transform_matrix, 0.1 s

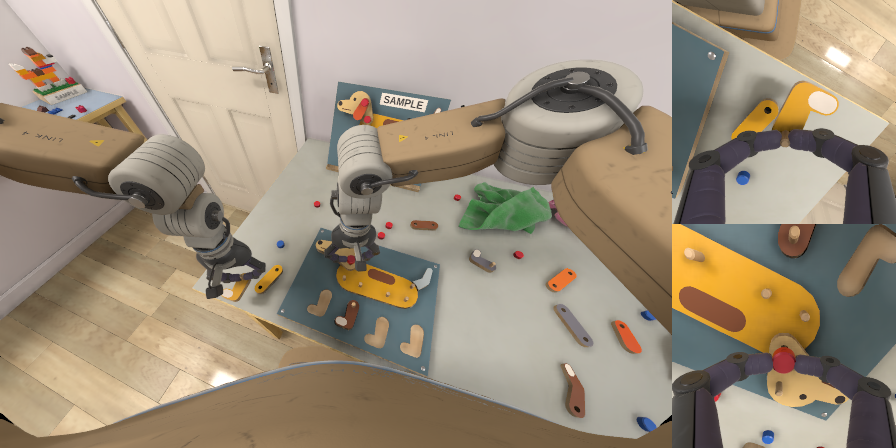R 355 -35 54, 0 0 -100, -8 100 0, 16, tips 0 -17 130, 0 16 130. L 301 212 66, 0 0 -100, -17 99 0, 3, tips 0 11 129, 0 -8 130. Base. Head 0 53. Camera 98 1 555, 59 0 -80, 0 -100 0
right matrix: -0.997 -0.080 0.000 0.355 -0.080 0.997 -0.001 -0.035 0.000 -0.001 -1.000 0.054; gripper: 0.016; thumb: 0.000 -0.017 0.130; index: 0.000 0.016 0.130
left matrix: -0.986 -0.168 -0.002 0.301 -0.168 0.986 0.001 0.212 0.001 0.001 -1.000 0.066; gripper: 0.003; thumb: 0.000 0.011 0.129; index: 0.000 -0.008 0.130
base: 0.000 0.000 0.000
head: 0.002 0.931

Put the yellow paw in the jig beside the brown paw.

right matrix: -0.997 -0.079 0.000 0.358 -0.079 0.997 -0.001 -0.036 0.000 -0.001 -1.000 0.050; gripper: 0.001; thumb: 0.000 -0.011 0.127; index: 0.000 0.006 0.125
left matrix: -0.986 -0.168 -0.002 0.301 -0.168 0.986 0.002 0.212 0.001 0.002 -1.000 0.066; gripper: 0.000; thumb: 0.000 -0.001 0.122; index: 0.000 0.011 0.115
head: 0.004 0.931
